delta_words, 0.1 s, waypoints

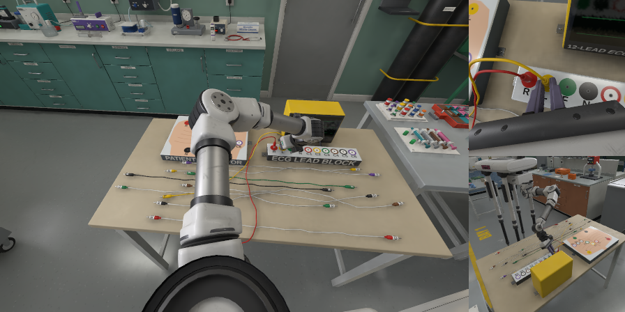R 218 585 597, -16 83 54, 95 -1 30, 11. Base. Camera 1468, 0 74 68, 100 0 0

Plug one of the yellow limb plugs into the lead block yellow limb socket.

R left 1 up 1 tipaway 0 open 6 B500500500
